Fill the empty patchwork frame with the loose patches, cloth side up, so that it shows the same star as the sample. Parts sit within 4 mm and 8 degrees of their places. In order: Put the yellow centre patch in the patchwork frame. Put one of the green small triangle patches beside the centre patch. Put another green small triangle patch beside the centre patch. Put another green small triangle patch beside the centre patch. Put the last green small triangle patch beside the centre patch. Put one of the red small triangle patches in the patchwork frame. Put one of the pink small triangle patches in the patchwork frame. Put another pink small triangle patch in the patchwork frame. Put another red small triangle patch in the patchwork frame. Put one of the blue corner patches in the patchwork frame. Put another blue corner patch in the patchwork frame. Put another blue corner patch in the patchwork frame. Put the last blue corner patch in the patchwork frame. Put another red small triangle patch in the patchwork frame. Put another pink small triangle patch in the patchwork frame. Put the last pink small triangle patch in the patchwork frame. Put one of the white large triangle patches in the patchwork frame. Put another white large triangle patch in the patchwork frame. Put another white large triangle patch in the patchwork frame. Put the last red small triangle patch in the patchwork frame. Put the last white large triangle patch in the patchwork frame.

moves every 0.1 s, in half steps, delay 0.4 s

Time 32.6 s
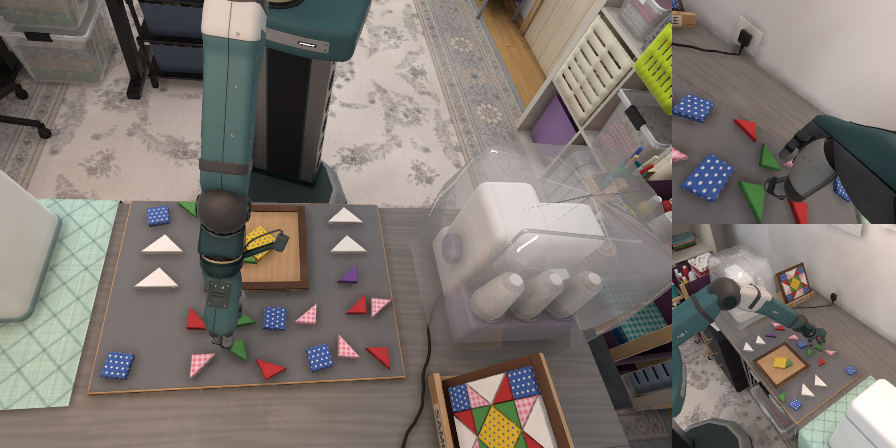C555 R480679312507600503487504401020t515523625i515571625m507544574e479567402

hold
R499516502t501507500i500495500
R499530502
R500526500t500506500i500495500
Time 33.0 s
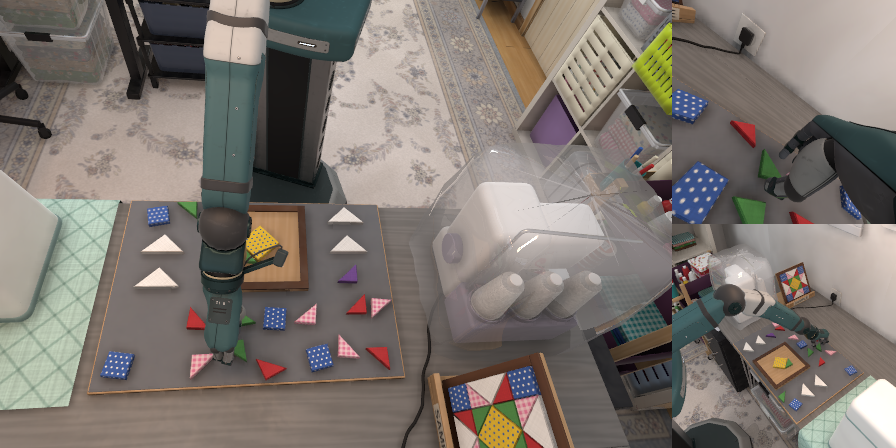C555 R480684307505600499489500401020t515523625i515571625m507544574e479572401

R500512500t500505500i500495500
R500504500t500505500i500495500
Rt500503500i500499500
Rt500504499i501496499m500500499
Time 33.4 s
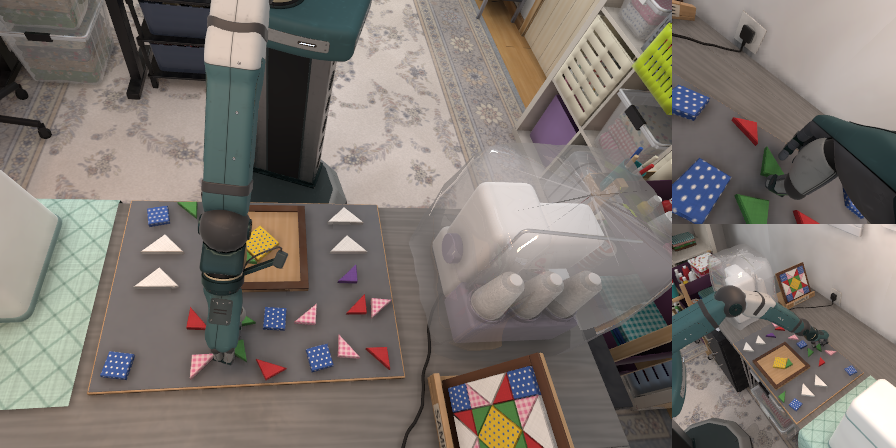C555 R480686307505600499489500401015t515526625i515569625m507544574e479574400

R500504500501504498500t500504498m500500497
R497504501499518488500t500506498i500494498
R495504502495532478500i500494499m500500497
R495502502491538472500m500500497
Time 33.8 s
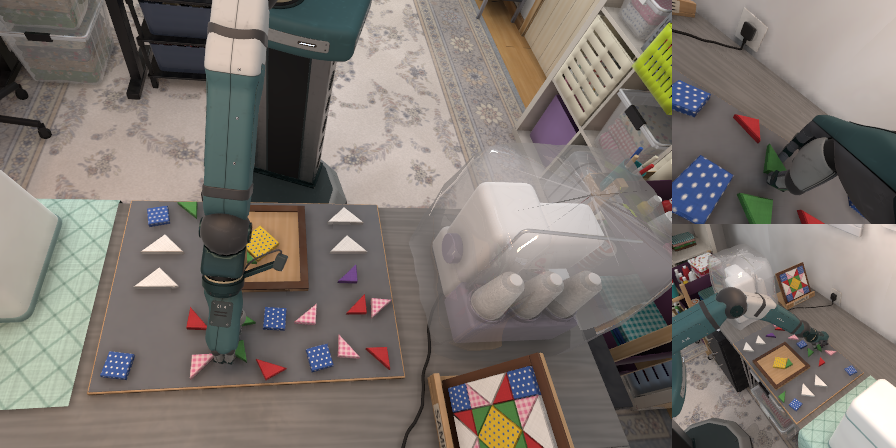C555 R480688307505600499489500401008t515531625i515565626m507544574e479575400

R496504503491538472500t501505499
R496504503495524482500
R497500501
R500486500
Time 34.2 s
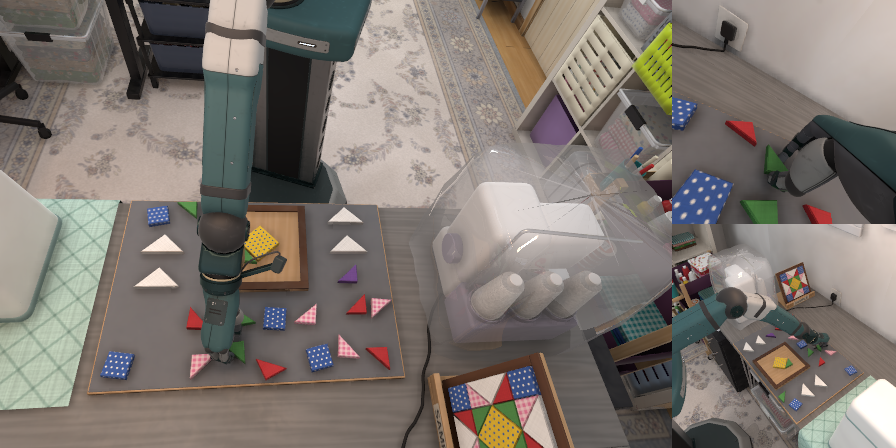C555 R480688307514599497477500403008t515531624i515564625m507544571e479575400

R500468500
R501458507
R502460519
R508470548
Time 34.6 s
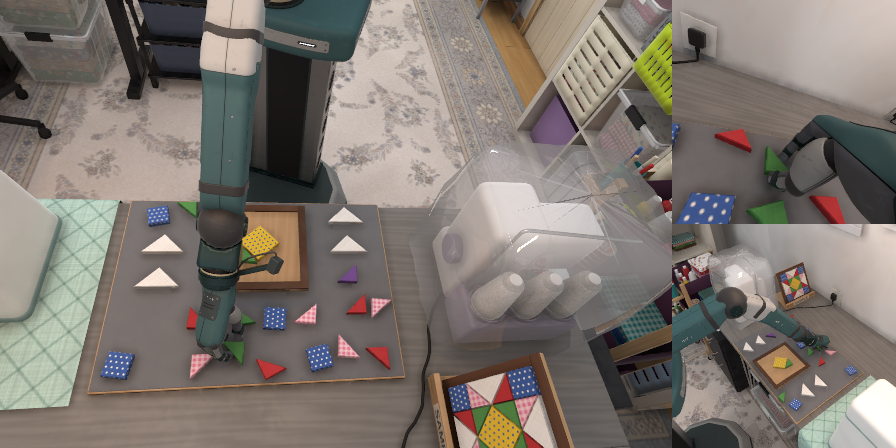C555 R480688307526596489460500408008t515531624i515564626m507544569e478574400

R513478581500498500500
R518488608500496500500
R521498625502496501500
R522504632502496501500
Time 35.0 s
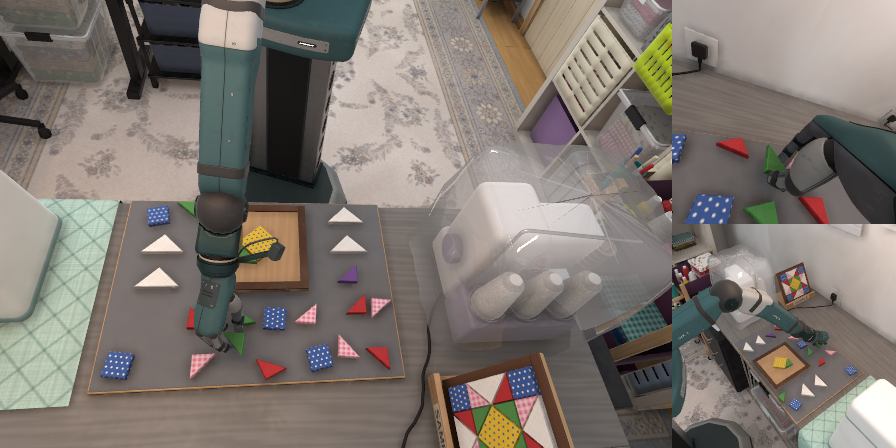C555 R480679310526596489460500408008t515531624i515564626m507544569e478567402

R522504632502494501500
R522504632502494501500
R524504628502494501500
R521508618502494501500
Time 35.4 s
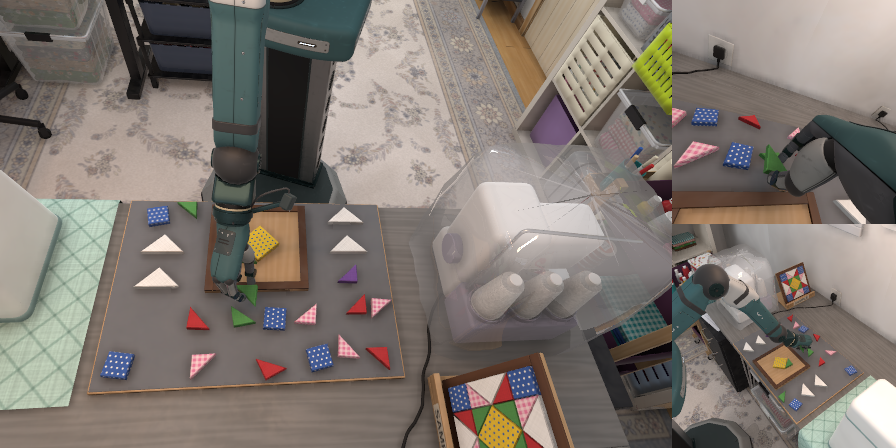C555 R484677334525596489462499407008t515531624i515564626m507544569e480552409

R518512602502494501500
R514522573
R510528545503498499500
R506522520
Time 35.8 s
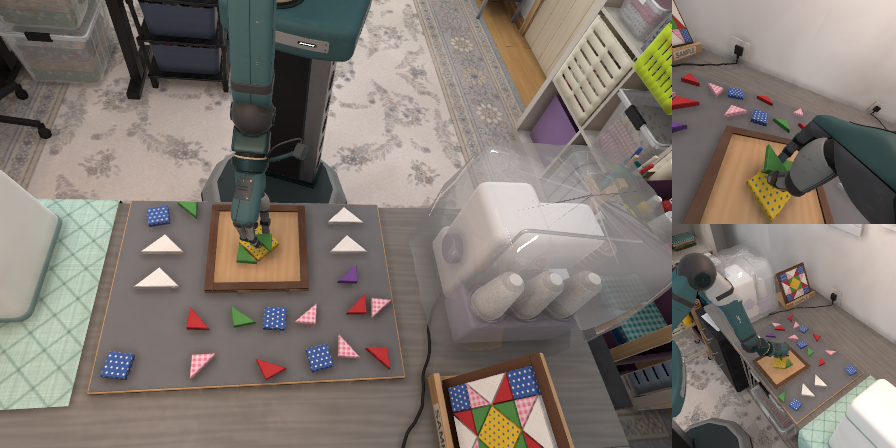C555 R488677361525596490466499406008t515531624i515564626m507544569e482543416

hold
hold
hold
R502502496
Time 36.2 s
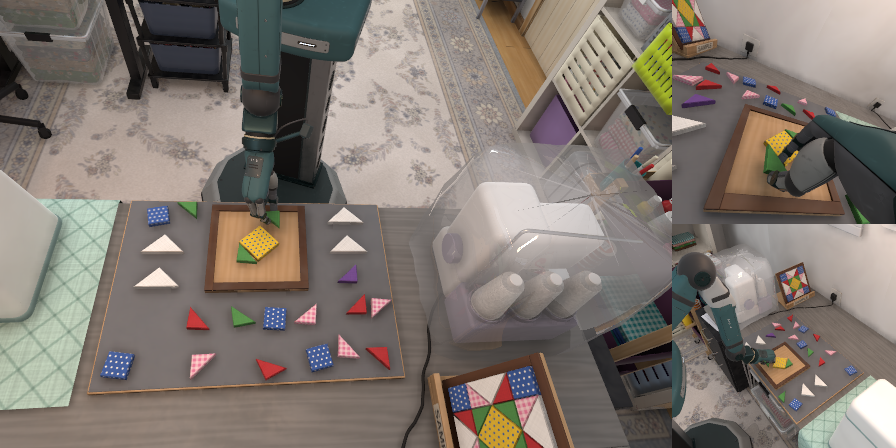C555 R490680375525596491468499405008t515531624i515564626m507544569e483543416

R503502495
R502510496
R500518500
R500522500
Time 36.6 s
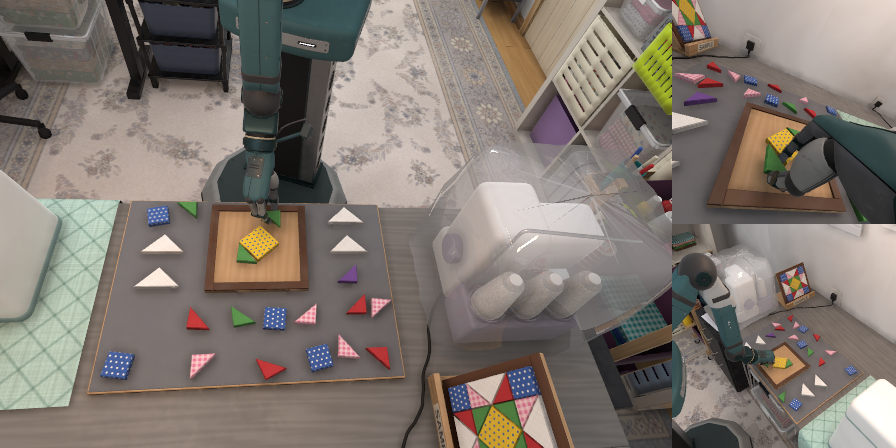C555 R491681375525596492468500405008t515531624i515564626m507544569e483544415

R500520500
R500514500
hold
hold
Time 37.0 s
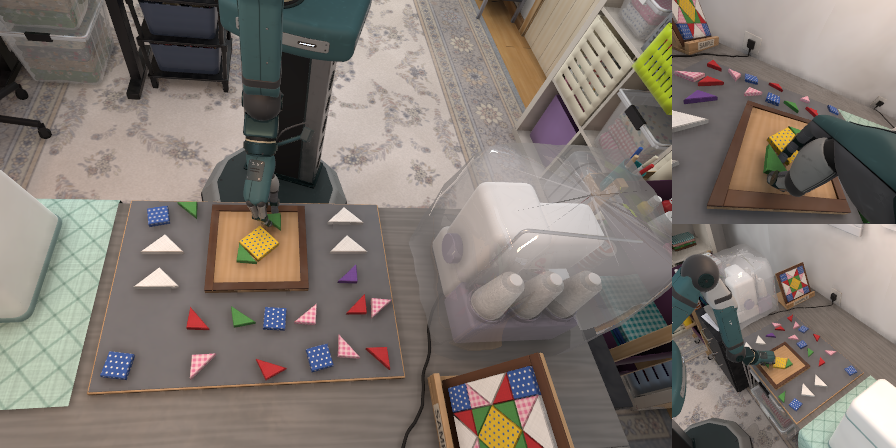C555 R491684375525596492468500405008t515531624i515564626m507544569e483546414

Rt500504499i501496499
Rt500501500i500499500
Rt500499500i500501500
Rt500497500i500503500
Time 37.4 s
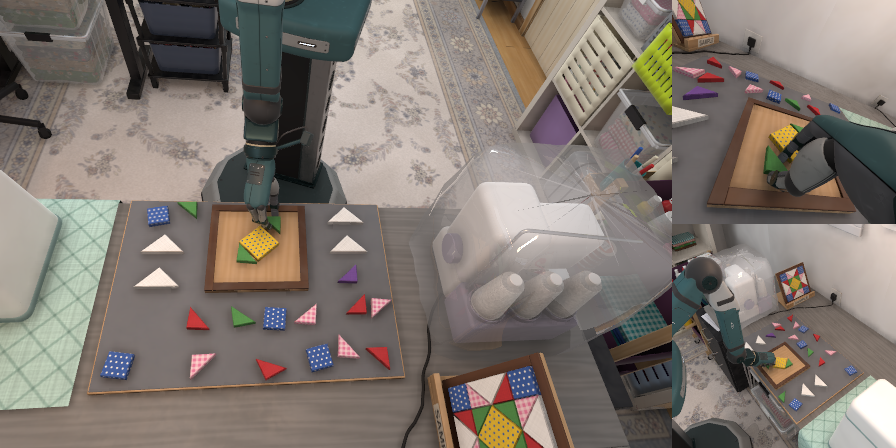C555 R491686375525596492468500405008t516531625i515564626m507544569e484548412

Rt500496500i500504500
hold
Rm500500502
Ri500500499
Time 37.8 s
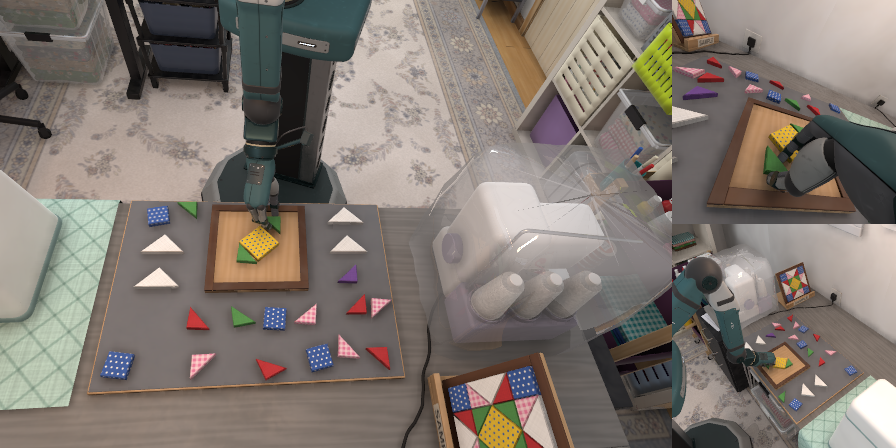C555 R491686375525596492468500405009t515530625i515564626m507544569e483548412

R499502502498500499500m500500502
R499500502489500499500m499500502
R498498504478500499500m499500502
R500498504474500499500i500499500m500500502
R500500504471500500500m500500502
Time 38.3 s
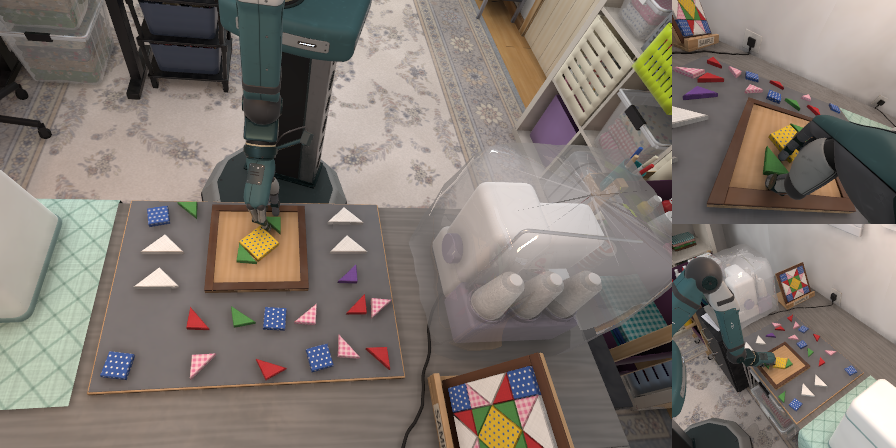C555 R491686375525596492468500405014t515527625i515568626m507544570e484548412

R500500504471500500500
R501500503474500499500
R501500494483500499500m500500501
R499502484
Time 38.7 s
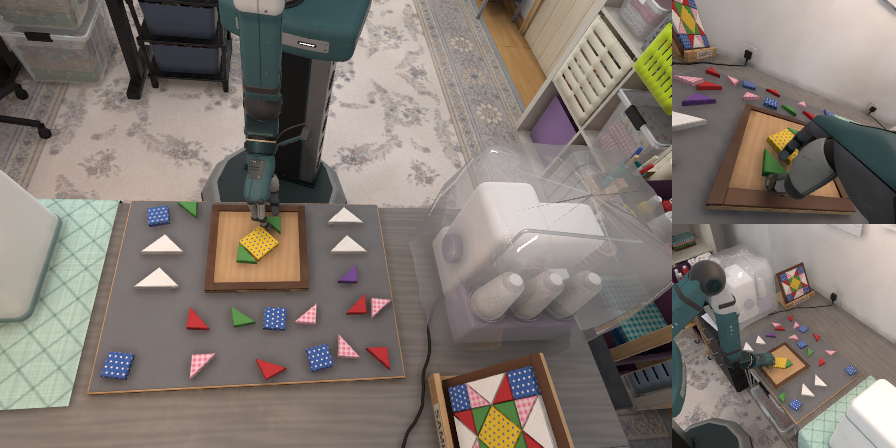C555 R491685375525595479468488406014t515527625i515568625m506544572e483552410

R498502481
R499502484
R500502482
R497502483
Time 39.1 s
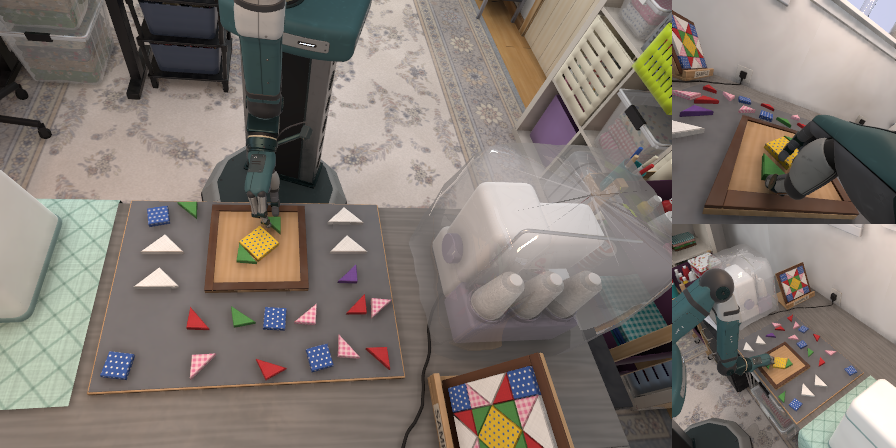C555 R491684374526589463468472409014t515527625i515567625m506543574e484559405

R497502488500502500500
hold
R499502497500500500500
hold
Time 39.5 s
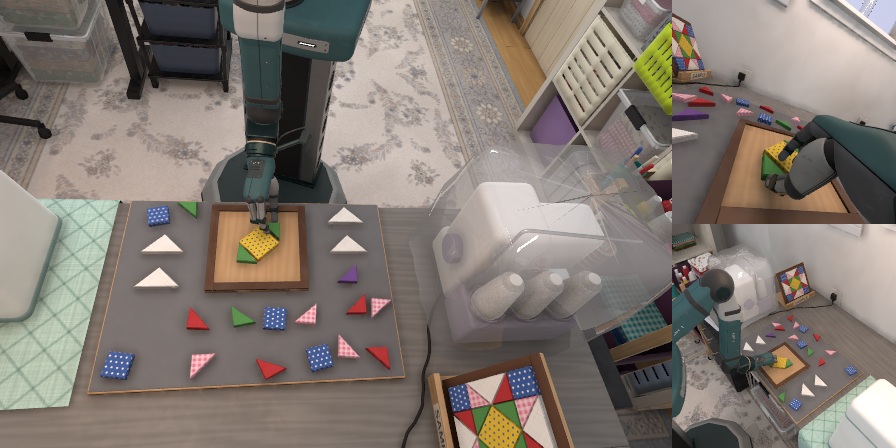C555 R491684370526589463468472410014t515527625i515567625m506543574e483559406

hold
hold
hold
R500488504t500496500i500504500
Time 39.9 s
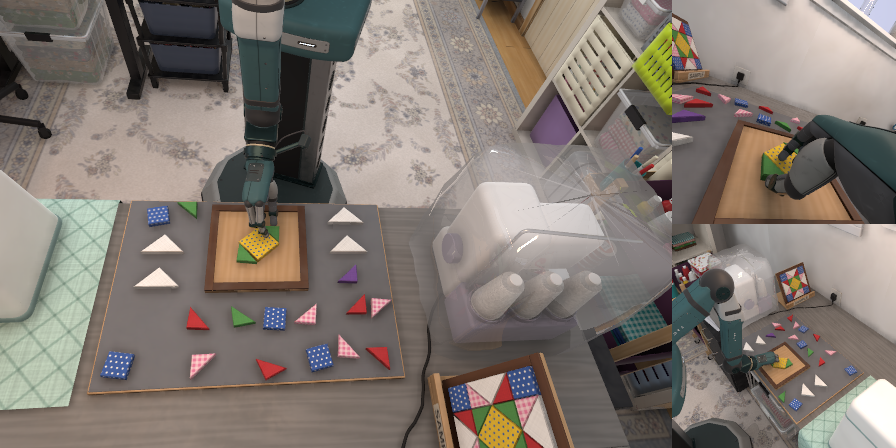C555 R490684369525589463467472410014t515526625i515567625m506543574e483559406

R499476506
R489474508502504496500
R476480509504510495500
R452488513507520490500
R430494518509528485500
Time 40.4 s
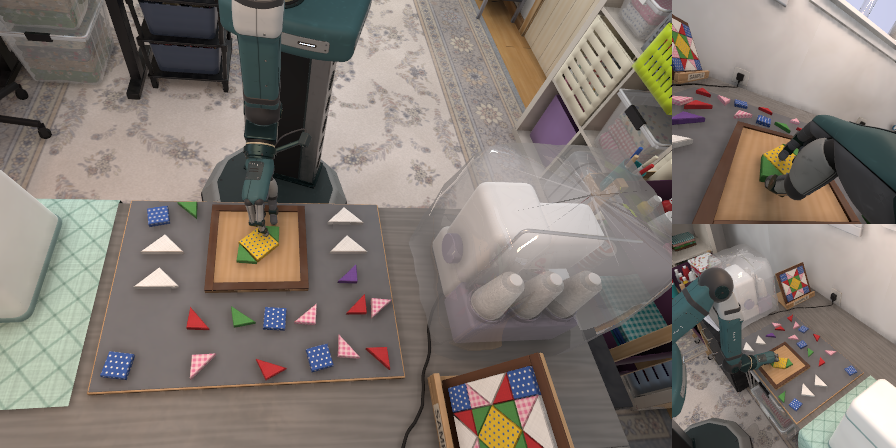C555 R490682369525589463467472410017t515525625i515569625m506543574e483558406

R410498522509538482500
R399502526509542480500
R394504527508546477500
R394504527506546478500
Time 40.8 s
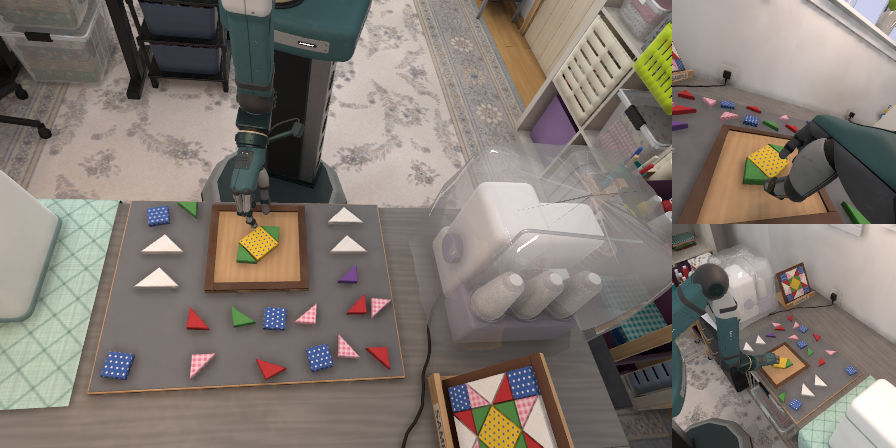C555 R485678371526589463459476412020t515523625i515571625m506544574e479552410

R403514527502542481500
R420526524501536485500
R446534516501524489500
R470532508500512496500
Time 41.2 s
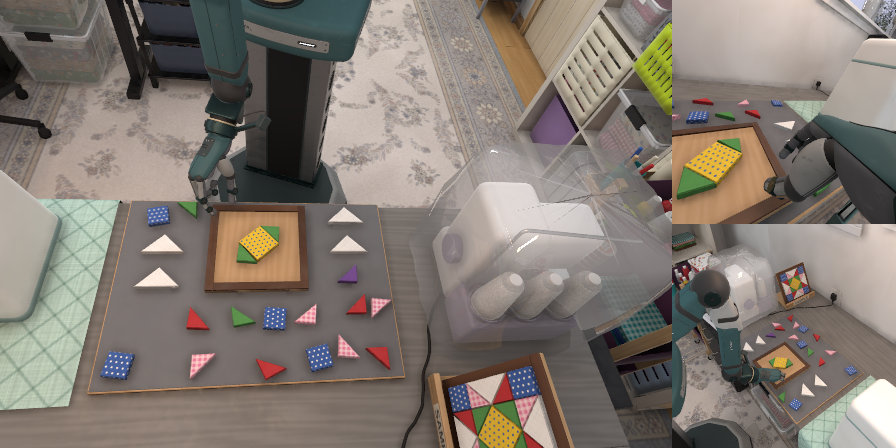C555 R463678377529587460429492430020t515523625i515571625m506544574e466549414

R485522504
R492510503500502500500
hold
hold
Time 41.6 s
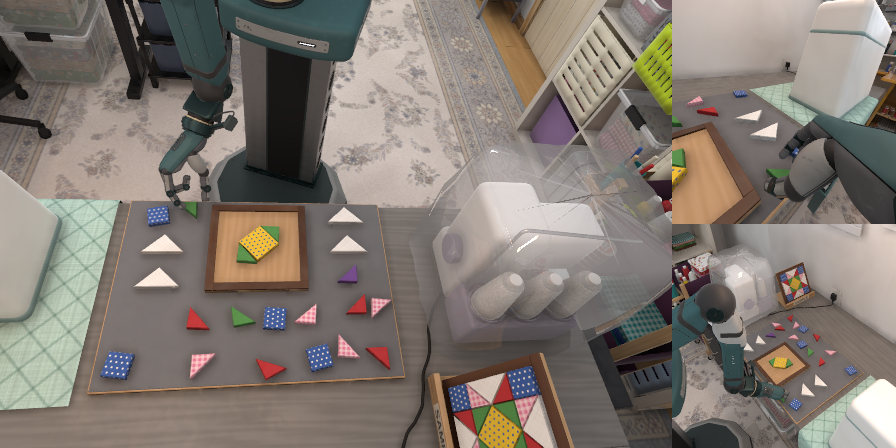C555 R449683380528584454415500448020t515523625i515571625m506544574e455552415

R500516500t500507499i500496500
R500528500
R500524500t500506500i500496500
R500512500t500503500i500496500
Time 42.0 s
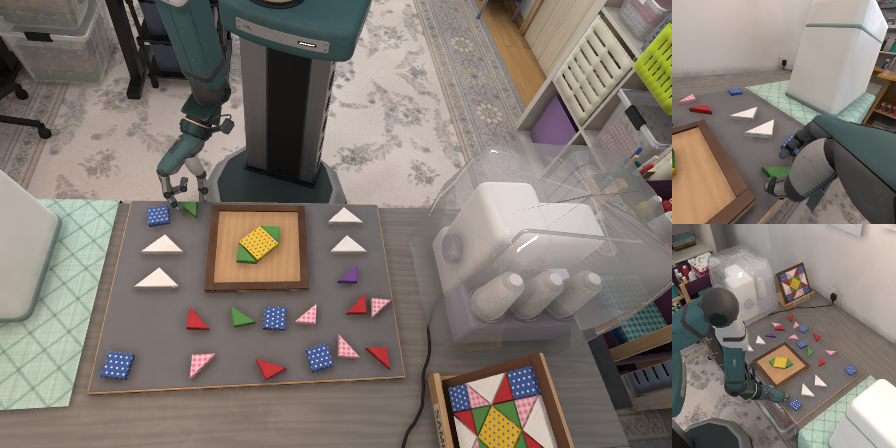C555 R448684381528584453414500449020t515523625i515571625m506544574e453555414

R500506500t500503500i500496500
Rt500503500i500496500
Rt500499500i499500500
R500502500501498503500t500503499i500497499m500500499
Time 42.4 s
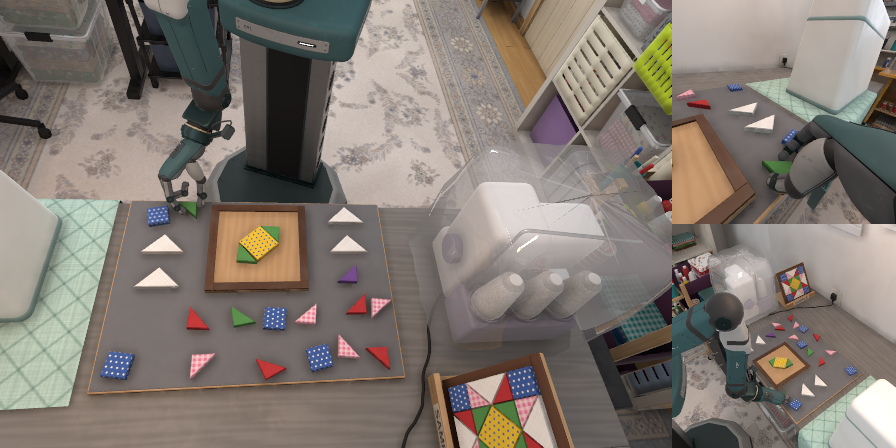C555 R448688381528584453414500449011t515529624i516567625m506544574e452559412

R502500496515484511500m500500497
R501500494526470519500t500504499i501496499
R501500494529464523500m500500497
R503500495528462524500m500500497
R503500493526458525500i500496499m500500497
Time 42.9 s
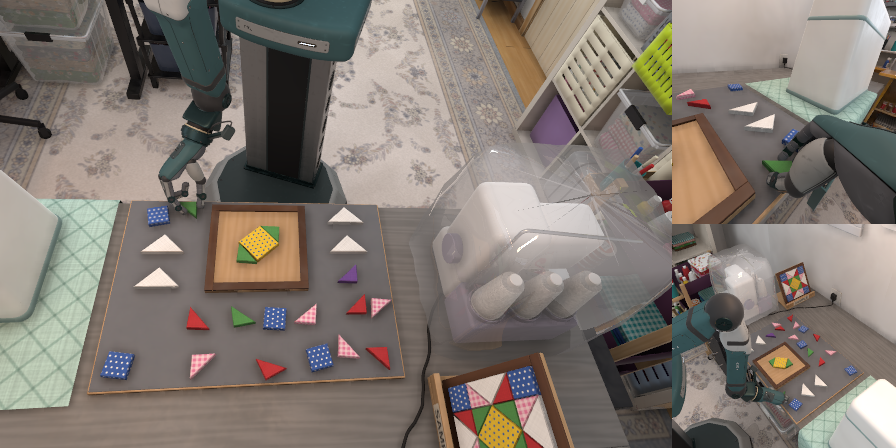C555 R448688381528584454414500449010t516530624i515565625m506544574e452559412

R505500494523456526500
R504500495518456526500
R504500495516456527500
R506502496513456528500
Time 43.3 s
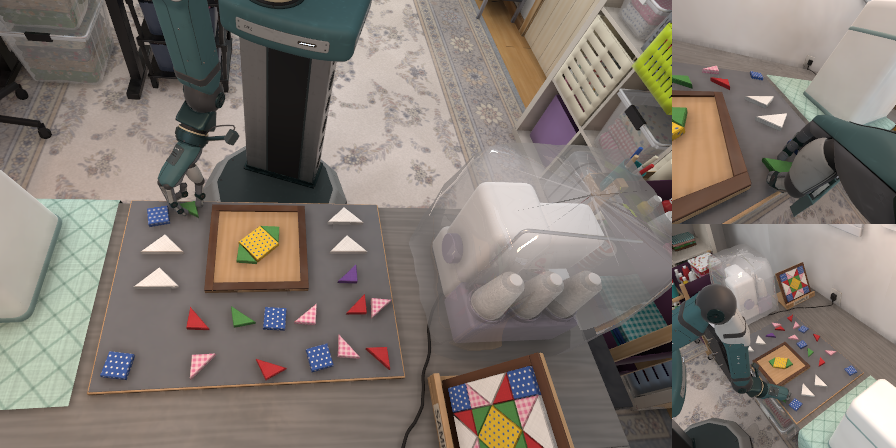C555 R448688380523594475427499432008t516531624i516564625m506544571e455552415

R505502498511456529500
R507502499508456530500
R507502499506456529500
R506504501503456530500
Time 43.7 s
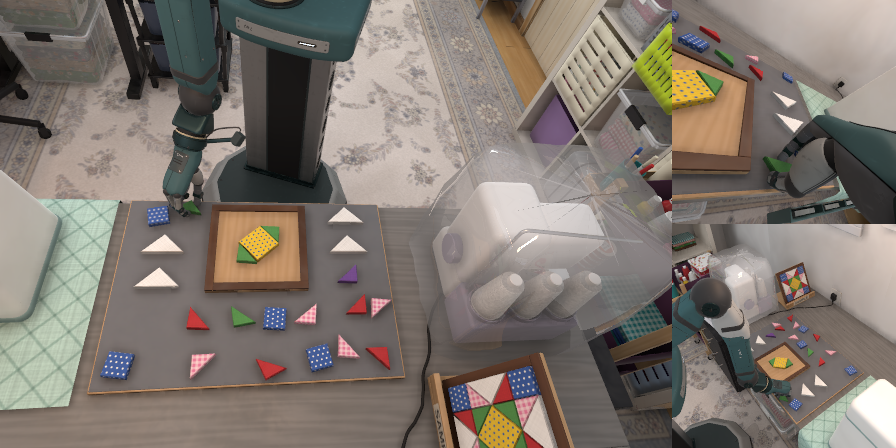C555 R448688380506600497456500410008t516531624i515564625m506544568e457549416

R508504502500458533500
R507506503497458534500
R505504503495462533500
R504504502497476521500
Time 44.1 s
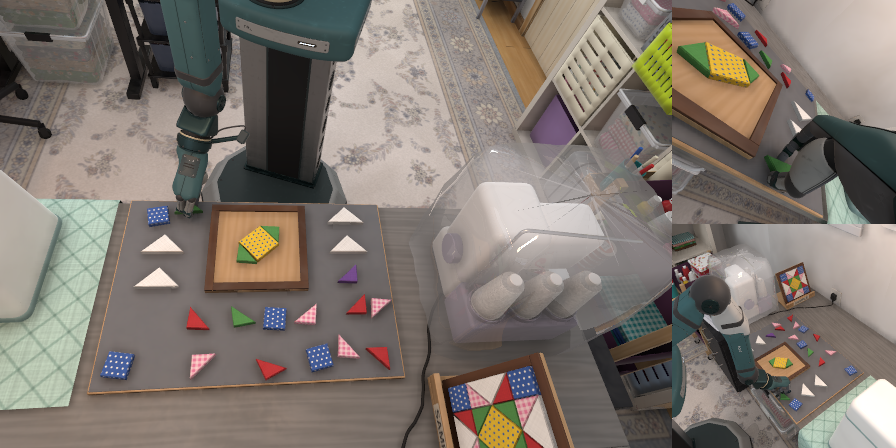C555 R448688380483599502488500401008t516531624i515564625m506544568e459548416

R502500501
R502486501
R502470501
R504464500
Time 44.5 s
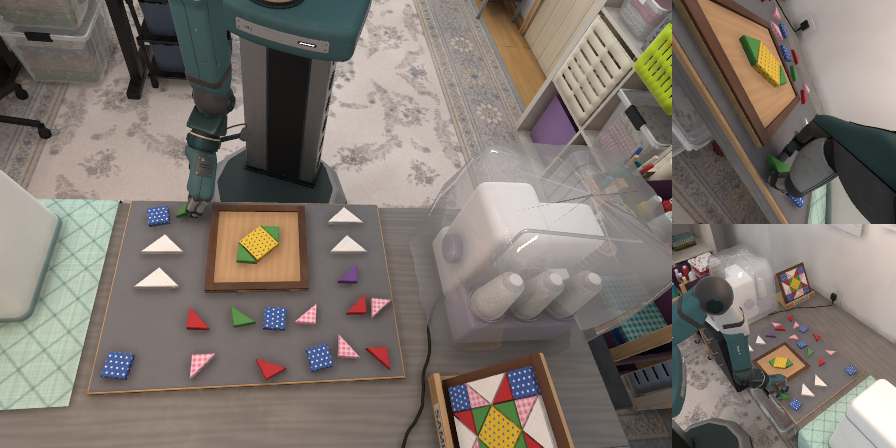C555 R449688380463593494516500401007t515531624i516563625m506544568e461551413

R510466498500496500500
R532470493500490500500
R556474489500484500500
R582484486500476500500
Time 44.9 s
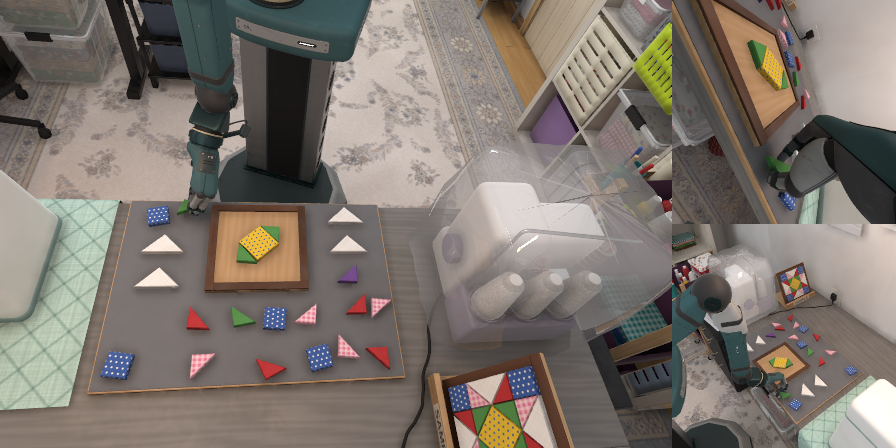C555 R449685380458590490523500403007t515531624i516563625m506544568e462548415

R594498483499472502500
R593508482500474500500
R581516483500478500500
R559520488500484500500
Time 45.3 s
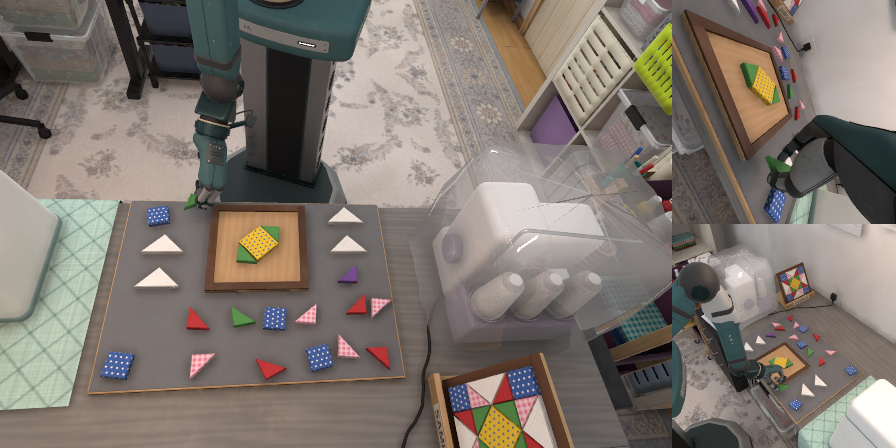C555 R456678379458590487529500404007t515531624i516563625m506544568e468541419

R536524495500490500500
R519518498
hold
hold
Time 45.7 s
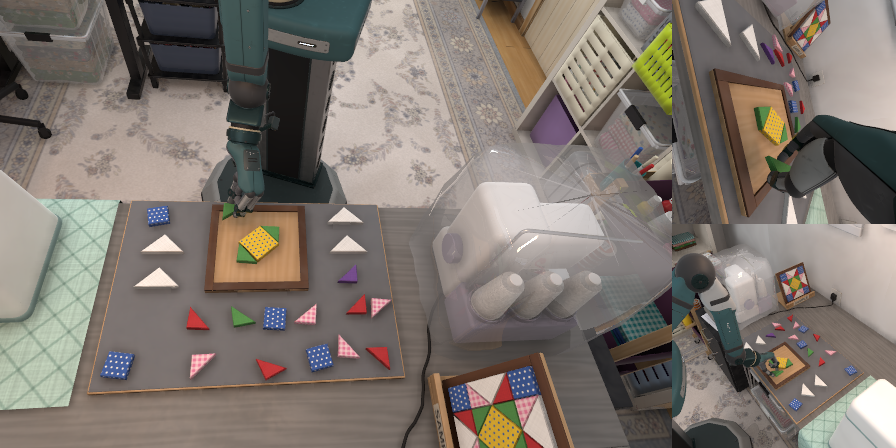C555 R472678375460589480545500411007t515531624i516563625m506544568e479542417

hold
R501510498499502497500
R501518498502504496500
R501522498502504496500
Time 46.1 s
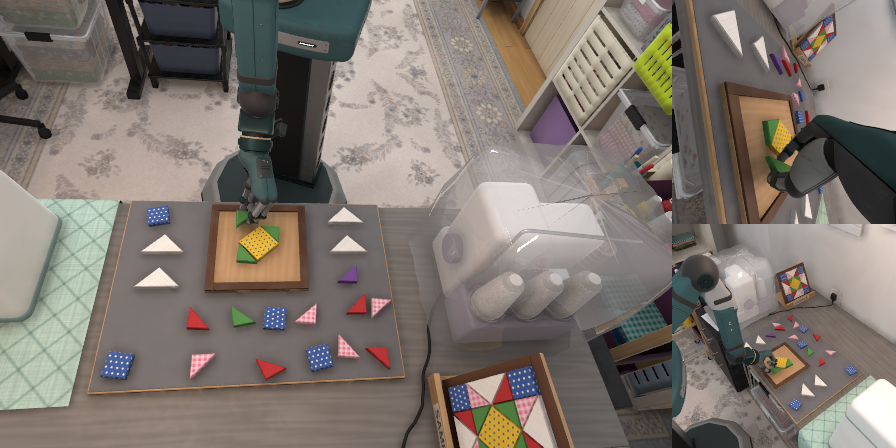C555 R479681374461589478550501414007t515531624i516563625m506544568e482545414

R500520500
R500512500501502498500
R500506500
hold
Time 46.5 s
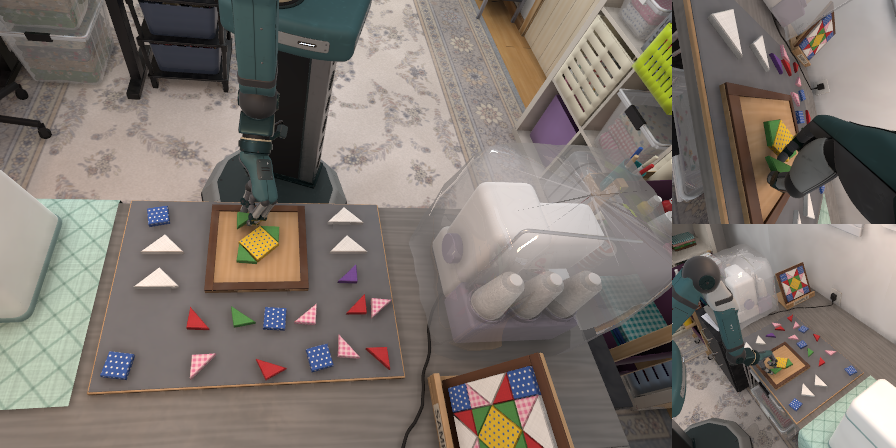C555 R479683374462590479549500413007t515531624i516563625m506544568e482546413

hold
R500502500t499502500i500498500
Rt500501500i500499500
Rt500499500i500501500
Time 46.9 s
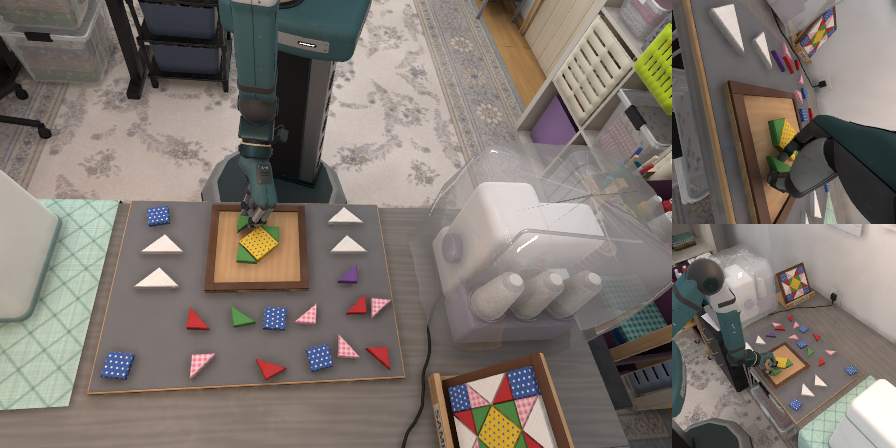C555 R479685373463591480548500412007t515531624i516563625m506544568e482549412

Rt500497500i500503500
Ri500502500
Rm500500501
Rt501498500i500501500m500500502
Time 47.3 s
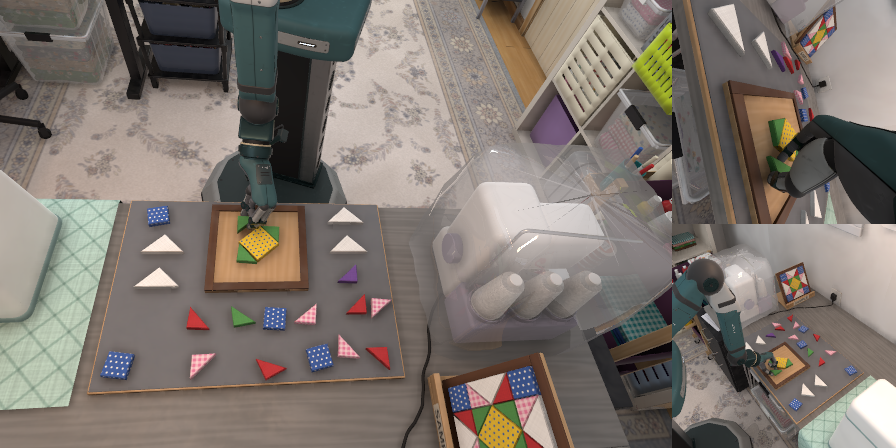C555 R479686374463591480548500412008t515531624i515563625m506544568e482549412

Rm500499503
R500502500497500501500t500498500i499501500m500499503
R500500500488500501500m500500502
R499500502479500501500i500501500m500500502
R499498502473500501500
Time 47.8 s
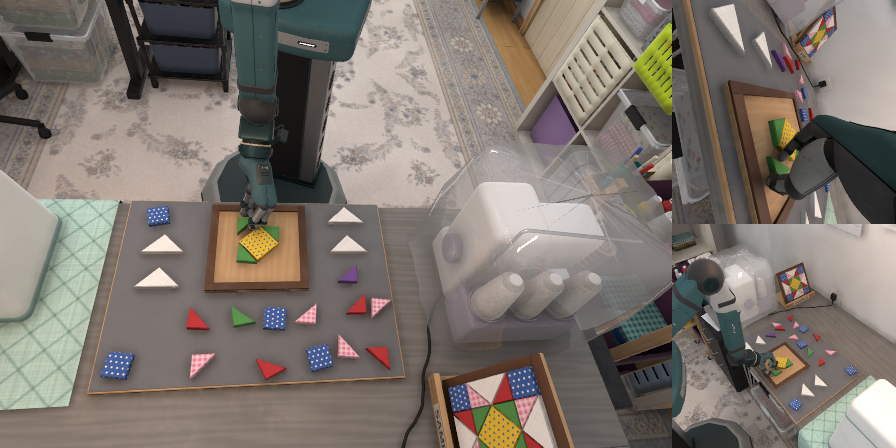C555 R479686373463591480548500412012t515528624i516566625m507543570e482549412

R499498502471500500500m500501502
R499500502471500500500
R499500502475500501500
R501500494484500501500
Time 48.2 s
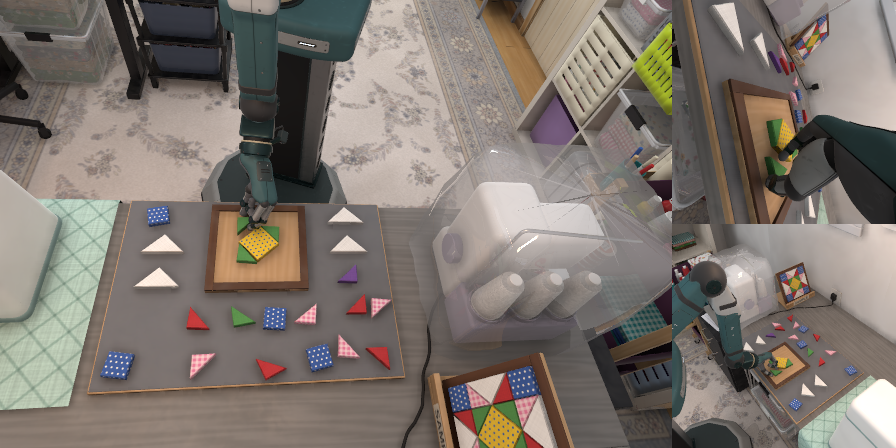C555 R479685373463588470548491413014t515526624i515568625m507543573e482551410

R504502486
R505502485498498499500
R505502485
R502502486
